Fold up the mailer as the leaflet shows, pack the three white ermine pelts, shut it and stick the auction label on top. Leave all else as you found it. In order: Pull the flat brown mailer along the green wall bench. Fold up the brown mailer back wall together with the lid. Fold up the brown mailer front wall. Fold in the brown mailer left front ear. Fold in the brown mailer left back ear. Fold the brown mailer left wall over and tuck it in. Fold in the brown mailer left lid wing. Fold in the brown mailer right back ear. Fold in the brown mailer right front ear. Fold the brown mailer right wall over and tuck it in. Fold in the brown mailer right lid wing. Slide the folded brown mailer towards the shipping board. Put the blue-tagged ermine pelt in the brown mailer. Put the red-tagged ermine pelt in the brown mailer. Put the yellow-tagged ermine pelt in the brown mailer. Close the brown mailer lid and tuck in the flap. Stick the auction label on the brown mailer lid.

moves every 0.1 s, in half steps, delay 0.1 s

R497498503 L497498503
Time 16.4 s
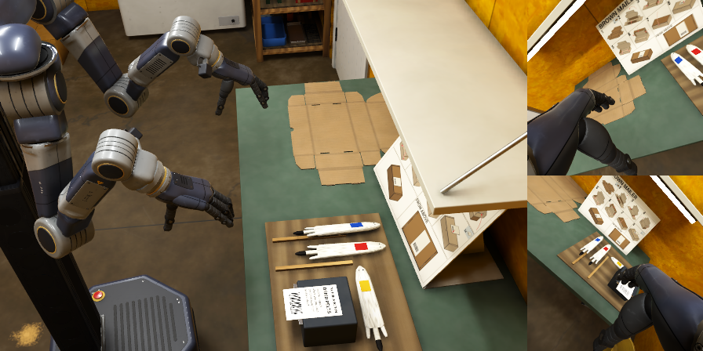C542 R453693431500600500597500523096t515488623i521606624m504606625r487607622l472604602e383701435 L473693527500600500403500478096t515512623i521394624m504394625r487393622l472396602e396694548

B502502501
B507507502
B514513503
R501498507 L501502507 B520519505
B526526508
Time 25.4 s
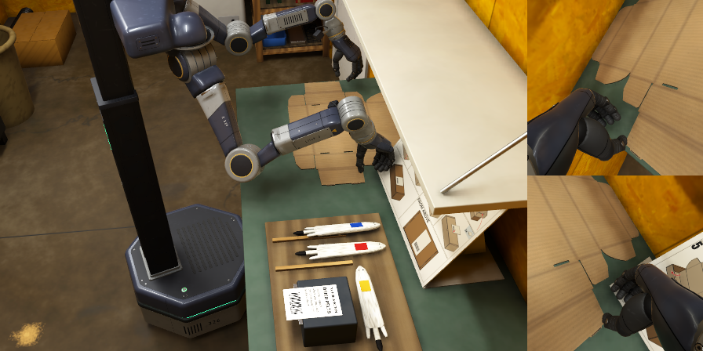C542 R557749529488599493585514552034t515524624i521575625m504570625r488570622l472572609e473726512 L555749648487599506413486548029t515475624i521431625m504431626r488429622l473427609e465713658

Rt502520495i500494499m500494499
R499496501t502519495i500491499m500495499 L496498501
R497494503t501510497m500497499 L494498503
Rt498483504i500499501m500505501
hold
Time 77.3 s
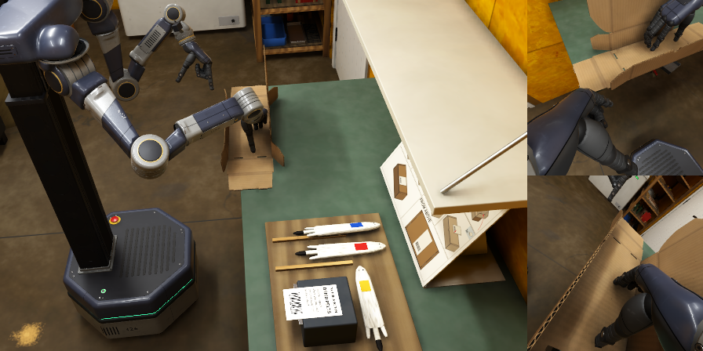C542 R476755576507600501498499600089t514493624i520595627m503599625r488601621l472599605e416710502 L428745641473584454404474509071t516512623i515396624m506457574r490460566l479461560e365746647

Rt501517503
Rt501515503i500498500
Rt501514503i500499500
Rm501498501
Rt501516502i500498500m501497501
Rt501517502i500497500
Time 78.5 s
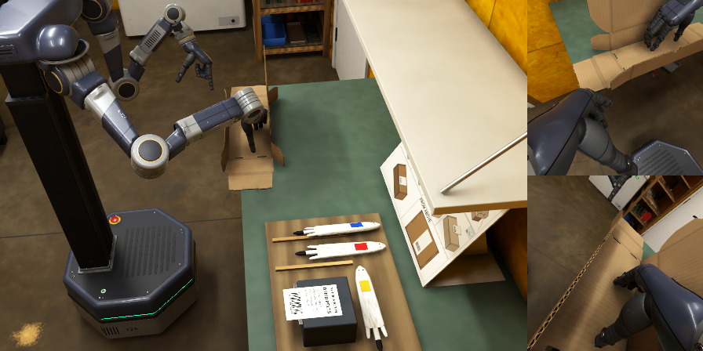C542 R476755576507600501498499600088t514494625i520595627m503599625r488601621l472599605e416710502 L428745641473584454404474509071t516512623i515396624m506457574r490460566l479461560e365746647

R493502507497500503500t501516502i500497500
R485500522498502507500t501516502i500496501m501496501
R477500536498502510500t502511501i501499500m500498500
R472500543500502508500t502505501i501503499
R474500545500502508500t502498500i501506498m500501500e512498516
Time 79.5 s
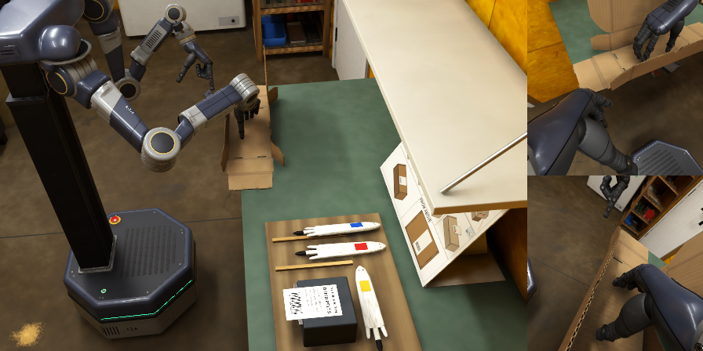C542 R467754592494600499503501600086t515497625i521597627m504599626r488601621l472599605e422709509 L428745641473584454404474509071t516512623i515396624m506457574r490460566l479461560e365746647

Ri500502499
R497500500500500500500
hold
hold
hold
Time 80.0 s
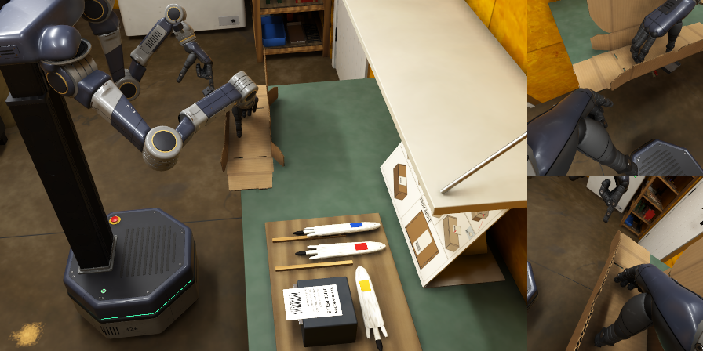C542 R466754593493600500503500600092t515494625i521601625m504600626r488601621l472599605e422709509 L428745641473584454404474509071t516512623i515396624m506457574r490460566l479461560e365746647

L493498501
R499498499 L490496501
hold
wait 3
R497500500 L497500500
L493498501
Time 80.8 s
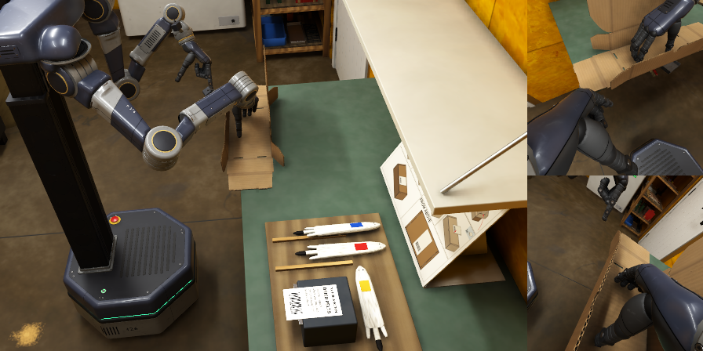C542 R466754593493600500503500600092t515494625i521601625m504600626r488601621l472599605e422709509 L427744641473584454404474509071t516512623i515396624m506457574r490460566l479461560e364747647

R496500499
hold
hold
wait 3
R490498501
R482498501
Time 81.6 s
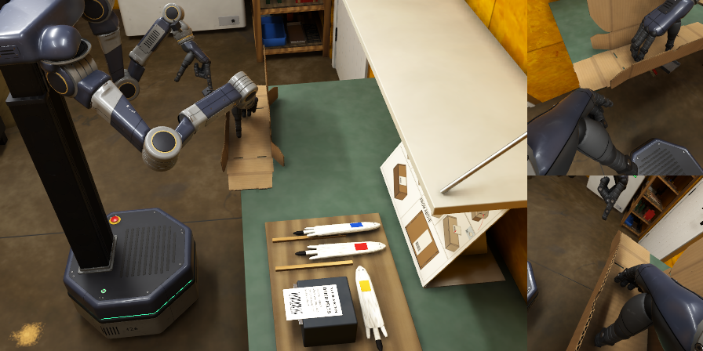C542 R465754593493600500503500600092t515494625i521601625m504600626r488601621l472599605e422709508 L427744641473584454404474509071t516512623i515396624m506457574r490460566l479461560e364747647

R479500498500498500500
R480500497
R480500500500498500500
R480500500500496500500
R479498498
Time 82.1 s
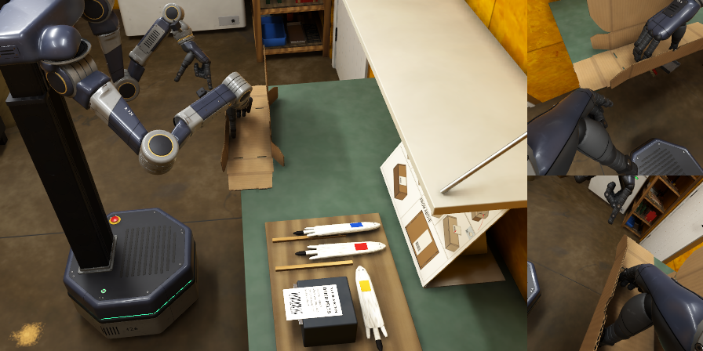C542 R460754593493600500501500600092t515494625i521601625m504600626r488601621l472599605e419711507 L427744641473584454404474509071t516512623i515396624m506457574r490460566l479461560e364747647

R483498500500498500500
R504498501i500499500
R527500502
R535500502
R537498495500500497500e517486512
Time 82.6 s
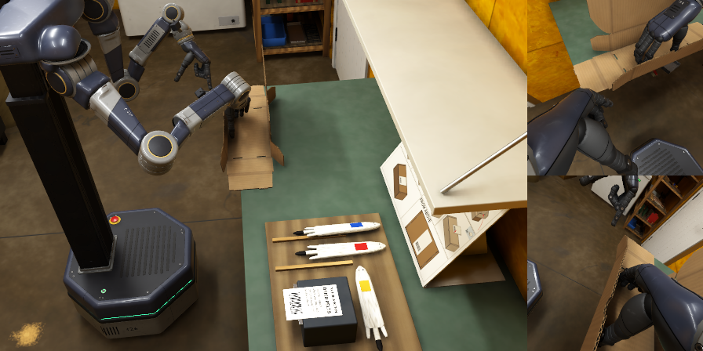C542 R463754593493600500500500600091t515494625i521599626m504600626r488601621l472599605e421710508 L427744641473584454404474509071t516512623i515396624m506457574r490460566l479461560e364747647

R537496467500500492500e502488490
R538494438500498486500e485494473
R534494420502498482500e474500461
R530496421502498482500e471502464
R516506451e482504481
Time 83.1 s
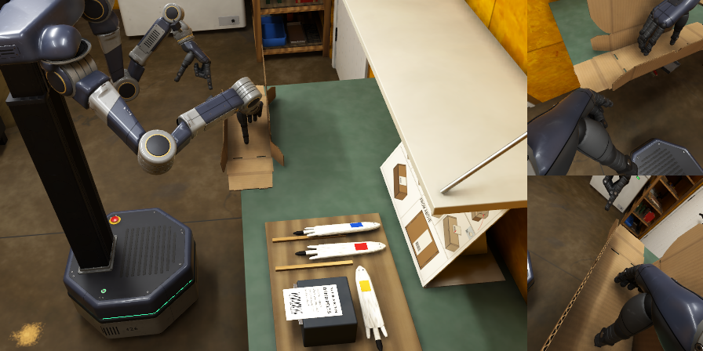C542 R473753579504600500499500600091t515494625i521600625m504600626r488601621l472599605e417709501 L426744641473584454404474509071t516512623i515396624m506457574r490460566l479461560e364747647

R504516485
R499520501
R499518501
R497526500
R499532499
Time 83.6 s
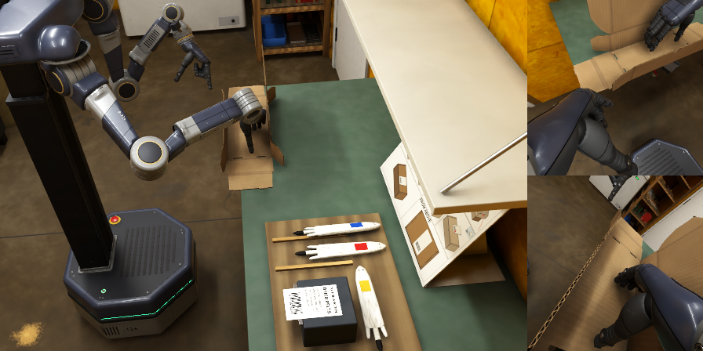C542 R475755575507600502498498600092t515492624i521599626m504599625r488601621l472599605e415710501 L426744641473584454404474509071t516512623i515396624m506457574r490460566l479461560e364746647

R499534499i500501500
Rt501503501
Rt501504501m500503501
hold
Rt501505500m499504501
hold
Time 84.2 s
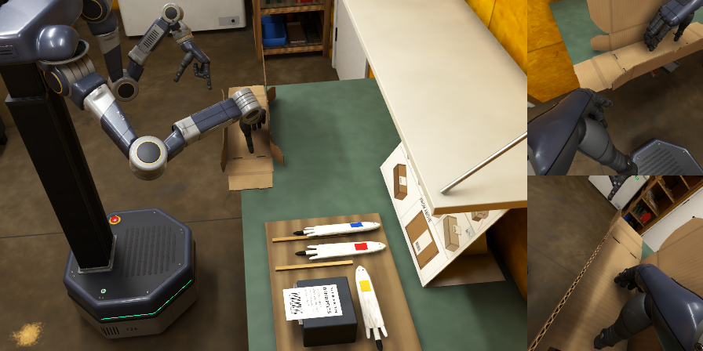C542 R475755576508600502498498600093t514491624i521599626m504598625r488601621l472599605e415710501 L426744641473584454404474509071t516512623i515396624m506457574r490460566l479461560e364747647

Rt501506501i500502499m499505501
hold
Rt502507502
hold
Rm499505502
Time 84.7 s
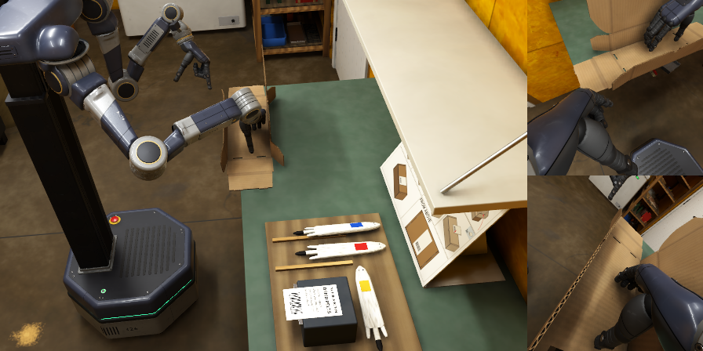C542 R475755575508600502498498600093t515492624i521601625m504599625r488601621l472599605e415710501 L426744641473584454404474509071t516512623i515396624m506457574r490460566l479461560e364747647

Rt502508502
Ri500499500m499506502
hold
Rt502508503
Rt502509502
hold
Rm499506502
Rt503509502
Rm499507501
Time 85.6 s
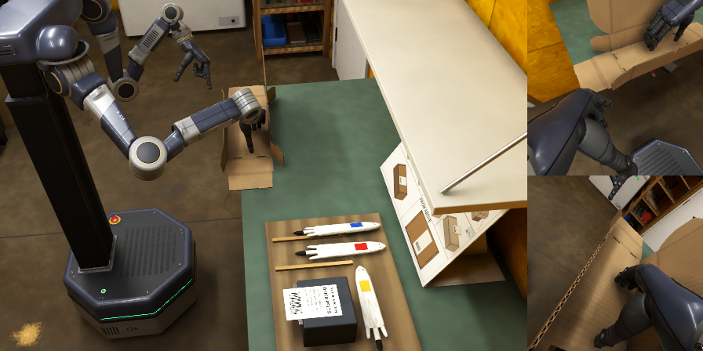C542 R475755575508600502498498600092t515493624i521600625m504600626r488601621l472599605e415710501 L426744641473584454404474509071t516512623i515396624m506457574r490460566l479461560e364747647

hold
hold
Rt503509502
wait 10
Rt503509501m498507500
hold
hold
hold
Rt503510502
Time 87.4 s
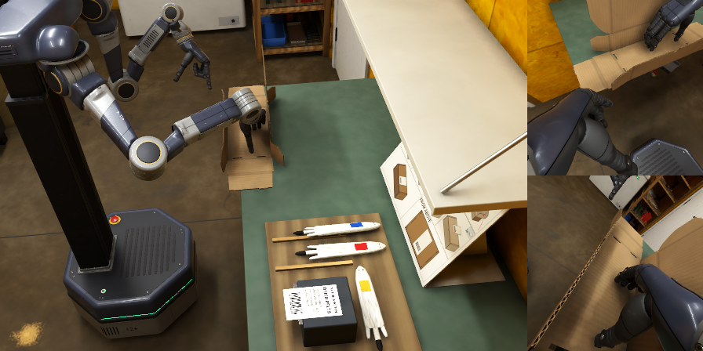C542 R475755575508600501498499600092t515493624i521600625m504601625r488601621l472599605e415710501 L426744641473584454404474509071t516512623i515396624m506457574r490460566l479461560e364747647

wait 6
Rt504510503
Rm498506501
hold
hold
Rt504510502
hold
Rt504509501
hold
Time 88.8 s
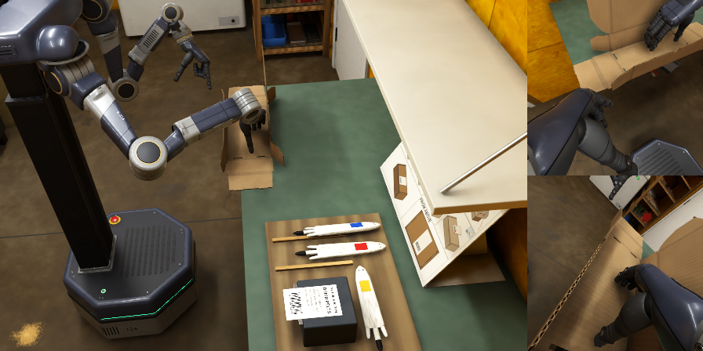C542 R475755575508600501498499600092t515494625i521600625m504600625r488601621l472599605e415710501 L426744641473584454404474509071t516512623i515396624m506457574r490460566l479461560e364747647

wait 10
Rt504510502
Rm499506502
hold
hold
Rt504511502
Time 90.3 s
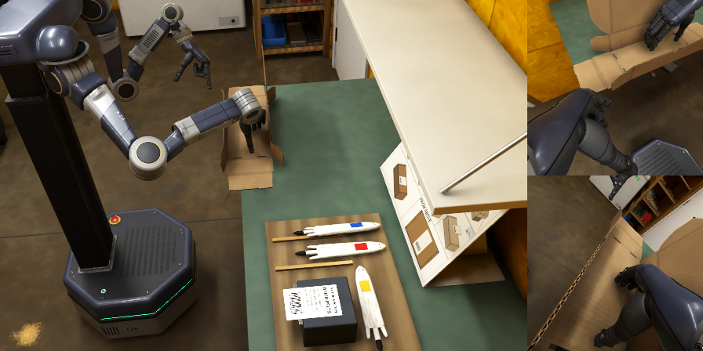C542 R475755575508600502498498600092t515493624i521600625m504600626r488601621l472599605e415710501 L426744641473584454404474509071t516512623i515396624m506457574r490460566l479461560e364747647

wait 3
Rm498506500
hold
hold
Rt503511503
hold
hold
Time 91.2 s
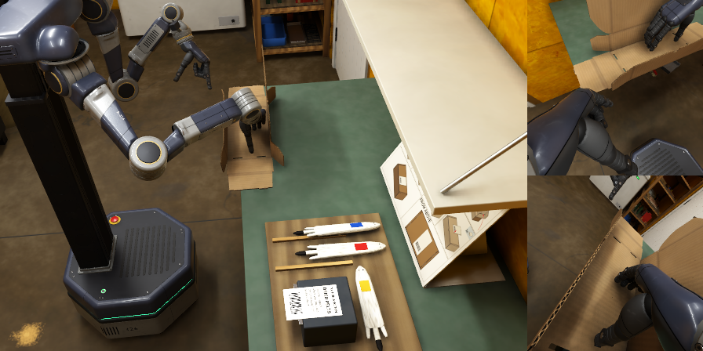C542 R475755575508600502498499600091t515494625i521600625m504600625r488601621l472599605e415710501 L426744641473584454404474509071t516512623i515396624m506457574r490460566l479461560e364747647

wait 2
Rt504510502
Rt504509502
Rt504508501
Rm498505501
Rt503508501
hold
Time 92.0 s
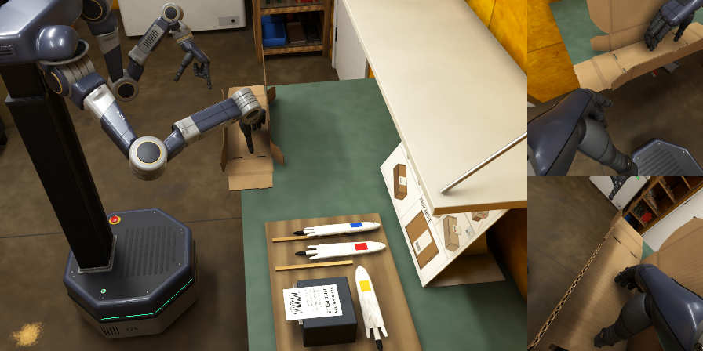C542 R475755575508600501498499600092t515493624i521600625m504600625r488601621l472599605e415710501 L426744641473584454404474509071t516512623i515396624m506457574r490460566l479461560e364747647

hold
hold
Rm498506501 L510506476497502500500
Rt504509502 L519512451494502500500
L529512452
L540508467497500500500
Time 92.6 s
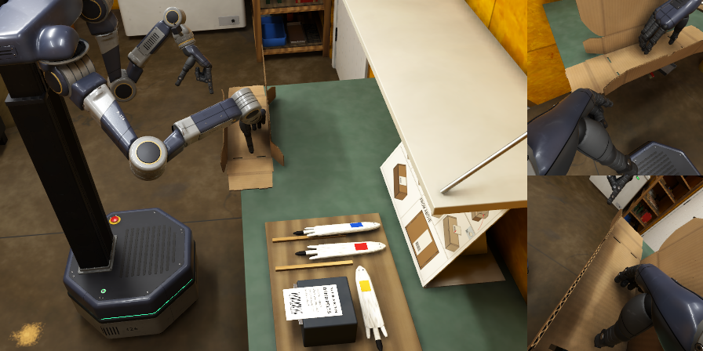C542 R474755575508600502498499600092t515493624i521600625m504600625r488601621l472599605e415710501 L430745633472583452404474511071t516512623i515396624m506457574r490460566l479461560e363747647

L554502484500500500500
L562500495506500500500
L562500490510500499500
L556500477516500499500
Rm499506501 L542500460523500500500i500497499
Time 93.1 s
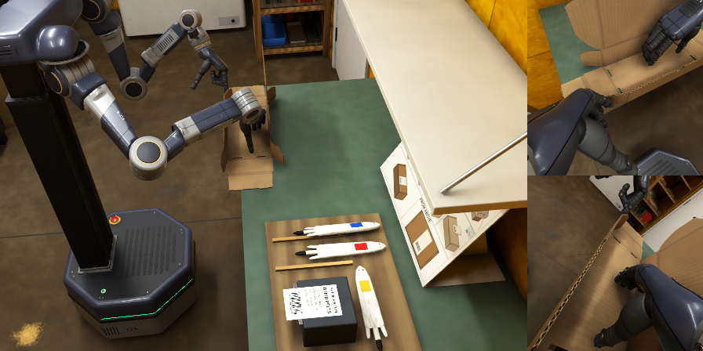C542 R475755575508600502498499600092t515493624i521600625m504600625r488601621l472599605e415710501 L444745629472586458404474509070t516512623i515397625m506457574r490460566l479461560e376745646

L525500445525500500500i500496499
Rt504510502 L509500444523500500500i501496499
L498502446517500500500i502497499
L491502456513500502500
L489500466510500502500
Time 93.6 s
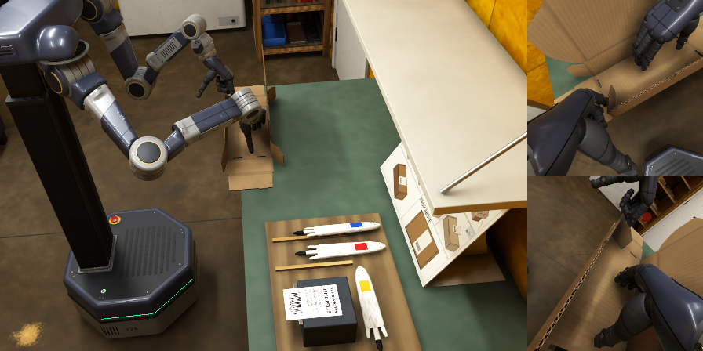C542 R475755575508600502498499600092t515493624i521600625m504600625r488601621l472599605e415710501 L446745616472593475404472503073t516512623i515392623m506457574r490460566l479461560e381743642

L488500473506500500500
Rm498507501 L488502476506502500500i501501501
L493502487i501502501
Li501503501
L501504501499500501500
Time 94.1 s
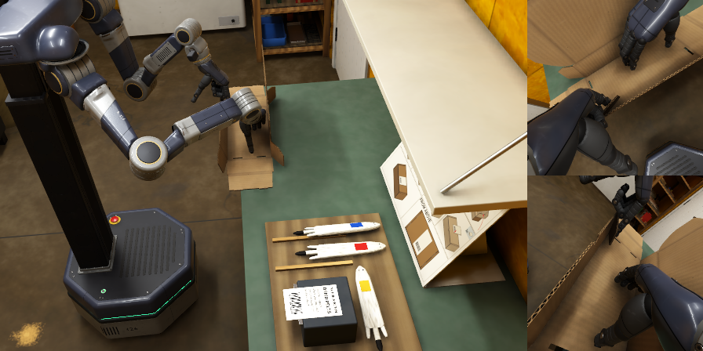C542 R475755575508600501498499600092t515493624i521600625m504600625r488601621l472599605e415710501 L443745611472594480404472502072t516513623i516394623m506457574r490460566l479461560e380743641

Li500501500
Li500499500
hold
L504502501i500497499
Rt503510502 L506502503i499498499
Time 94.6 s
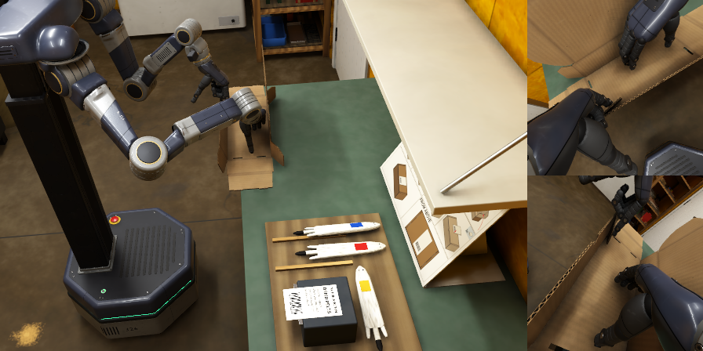C542 R475755575508600501498499600092t515493624i521600625m504600625r488601621l472599605e415710501 L444745611472594479404472502072t516513623i516395624m506457574r490460566l479461560e380743641

hold
hold
hold
Li500498499
Li500497499
hold
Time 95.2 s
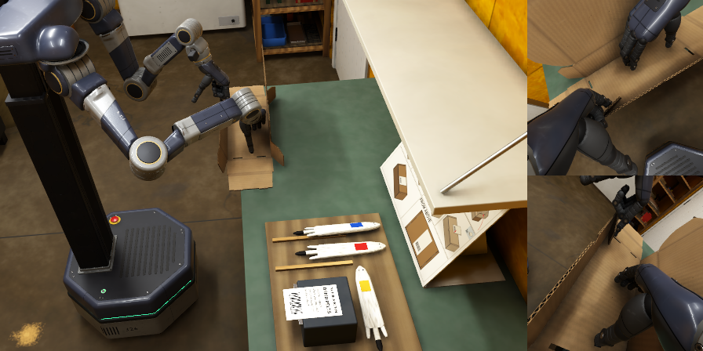C542 R475755575508600501498499600092t515493624i521600625m504600625r488601621l472599605e415710501 L444745611472594479404472502071t516513623i515396624m506457574r490460566l479461560e381743641

hold
hold
Rm498506501
hold
Li500501500
hold
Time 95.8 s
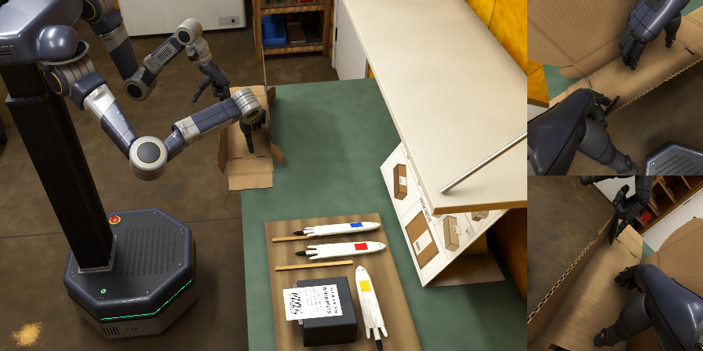C542 R475755575508600501498499600092t515493624i521600625m504600625r488601621l472599605e415710501 L444745611472594479404472502073t516513623i515392623m506456574r490460566l479461560e381743641

Li500502501
hold
Rt503511502
Li500502501
hold
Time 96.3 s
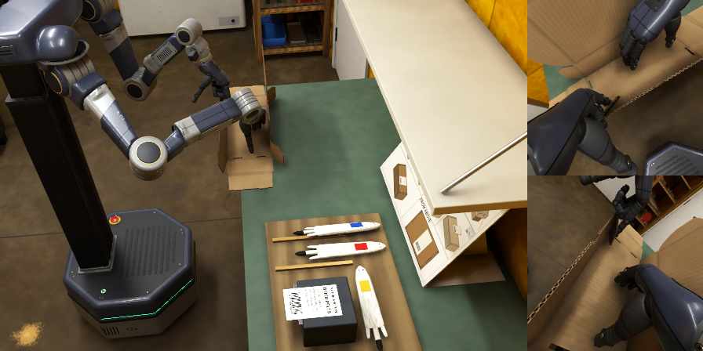C542 R475755575508600501498499600092t515493624i521600625m504600625r488601621l472599605e415710501 L444745611472594479404472502073t516513623i515393623m506456574r490460566l479461560e381743641

Li500502501
hold
Rt504511502
hold
Rt504512502
L503502503
L511502523497500500500
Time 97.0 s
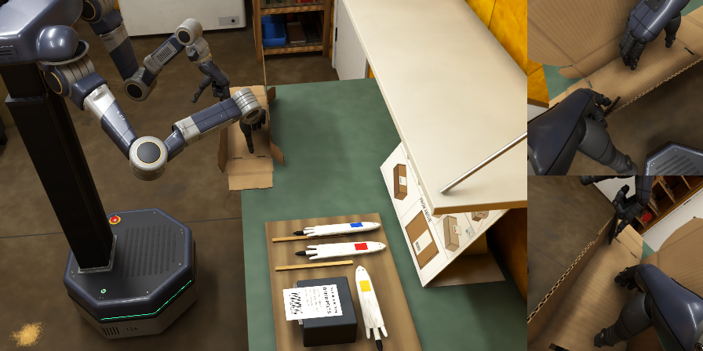C542 R475755575508600501498499600092t515494624i521600625m504601625r488601621l472599605e415710501 L444746611472594479404472502072t516513623i515394624m506456574r490460566l479461560e381743641

L520502550494500500500
L519500568492500500500
Rm497505501 L509498578489500500500
L480498569483500500500i500499500
L448496550480500500500
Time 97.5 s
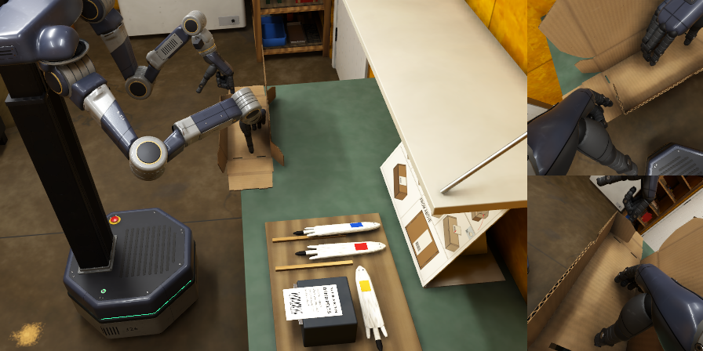C542 R475755575508600501498499600092t515494624i521600625m504601625r488601621l472599605e415710501 L445745627472591470404472505072t516513623i515395624m506456574r490460566l479461560e379744645

Rm498505501 L433492514483500500500
L435490476483500500500
Rm498504501 L458492451487500501500
L490496443
L516500459
